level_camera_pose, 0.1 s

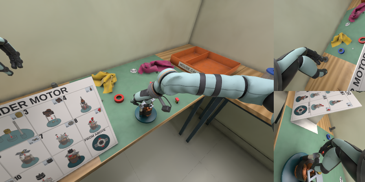R 27 413 339, 5 98 20, -98 1 19, 10, tips 15 23 90, 14 56 92, 5 36 62. L -344 179 276, 0 100 0, 22 0 -98, 23, tips 13 -22 104, 20 -57 105, 5 -57 106. Base. Camera 506, 1 69 73, 100 -2 0
R507603335505598520402501519010t500500500i500500500m500500500 L414545319500600500522500402023t500500500i500500500m500500500 B500500500

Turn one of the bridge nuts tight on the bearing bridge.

R506603335499598520400500493011
